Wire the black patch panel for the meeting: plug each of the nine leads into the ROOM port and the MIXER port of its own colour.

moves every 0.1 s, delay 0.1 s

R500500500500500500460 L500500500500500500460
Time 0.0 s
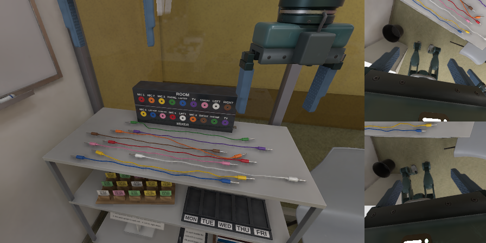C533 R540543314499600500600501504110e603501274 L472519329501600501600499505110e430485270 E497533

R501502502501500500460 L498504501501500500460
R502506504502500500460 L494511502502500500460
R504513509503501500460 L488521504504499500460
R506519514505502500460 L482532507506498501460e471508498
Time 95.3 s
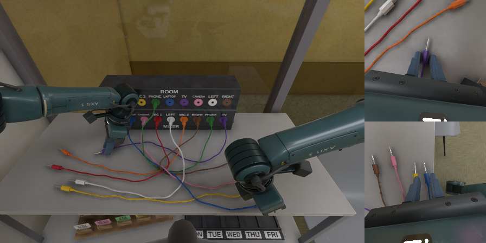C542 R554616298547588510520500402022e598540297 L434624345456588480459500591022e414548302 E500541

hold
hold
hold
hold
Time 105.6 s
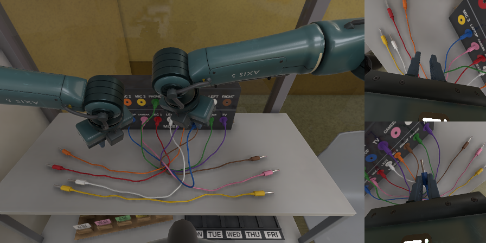C542 R507585337523588542588499453012e570523304 L446597328465588533567499574022e398526291 E500541

R461502531500483500500 L459526474499481500500
R468510528500482500500 L461526475499481500500
R476516524500482500500 L464526476500481501500
R486518522500483500500 L469525479500482501500
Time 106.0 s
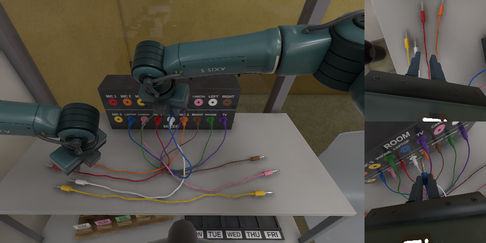C542 R491588350510588547598499480012e558527306 L427609316456588520541500591022e385535281 E500541

R493517520500484500500 L473525482500483500500
R498512515500488500500 L480520487500487500500
R499508509500492501500 L487513492500491500500
R500504505500496501500 L494507495500495500500
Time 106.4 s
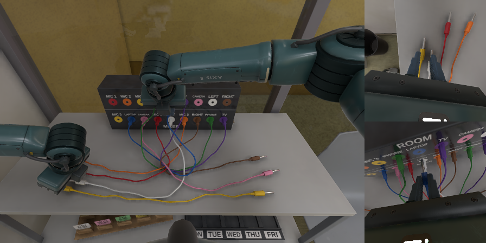C542 R489593357501588548600500499012e559531307 L418618310453588511522500598022e381539276 E500541

hold
hold
hold
R500500501 L500501500
R500499502 L500503499
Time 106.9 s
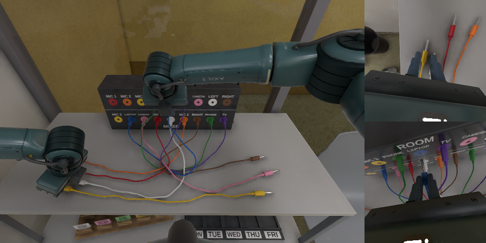C542 R489593357500588548600500500012e560532307 L418618309453588510520500598022e381540276 E500541

R499499504 L500505498
R499499504 L500505498
R500500504 L500505499
R500500504 L500506500
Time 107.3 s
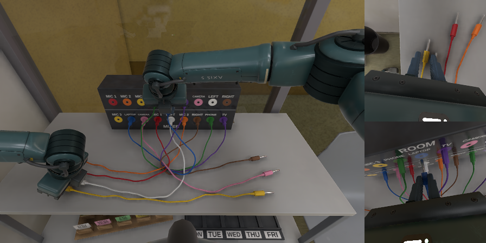C542 R489593359500588548600500500012e559532307 L418621309453588510520500598022e381541276 E500541

R500500505 L500506500
R500500505 L500506500e502498503
R500500504 L500506500e504500504
R500500504 L500506500
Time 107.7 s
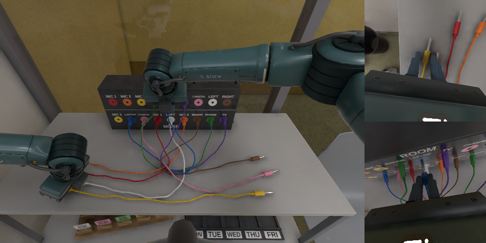C542 R489593361500588548600500500012e558533307 L418623309453588510521500598022e382541277 E500541

R500501503 L500505500
L500503500
hold
hold
R500500506 L500501500500500500478
